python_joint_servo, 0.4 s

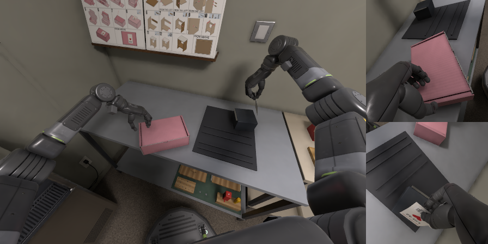R joints 90 52 -69 50 87 -101 -71, 524 -493 1017, -15 -41 -90, 31 84 -44, 0, tips 15 43 124, 20 54 125, 4 53 125, -12 48 121, -27 68 109. L joints 68 28 -58 75 89 -80 -33, 526 98 917, -17 3 -98, -27 96 8, 45, tips 15 -17 124, 21 -77 125, 4 -77 125, -13 -78 121, -28 -80 109. Torso joints 291. Base. Head -12 44. Camera 94 -19 1381, 67 -15 -73, -21 -98 1
right.servo_j([1.578, 0.900, -1.198, 0.877, 1.511, -1.759, -1.235])
right.gripper.move(0.000)
right.move_thumb(0.015, 0.043, 0.124)
right.move_index(0.020, 0.054, 0.125)
right.move_middle(0.004, 0.053, 0.125)
right.move_ring(-0.012, 0.048, 0.121)
right.move_little(-0.027, 0.068, 0.109)
left.servo_j([1.191, 0.497, -1.009, 1.310, 1.557, -1.399, -0.572])
left.gripper.move(0.045)
left.move_thumb(0.015, -0.017, 0.124)
left.move_index(0.021, -0.077, 0.125)
left.move_middle(0.004, -0.077, 0.125)
left.move_ring(-0.013, -0.078, 0.121)
left.move_little(-0.028, -0.080, 0.109)
torso.move(0.291)
base.move(0.000, 0.000, 0.000)
head.move(-0.209, 0.777)

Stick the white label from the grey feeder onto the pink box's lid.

right.servo_j([1.560, 0.908, -1.193, 0.995, 1.519, -1.768, -1.233])
right.move_thumb(0.016, 0.058, 0.118)
right.move_index(0.020, 0.044, 0.121)
right.move_middle(0.005, 0.049, 0.123)
right.move_little(-0.027, 0.069, 0.109)
left.servo_j([1.191, 0.498, -1.009, 1.311, 1.557, -1.399, -0.572])
left.move_thumb(0.015, -0.016, 0.124)
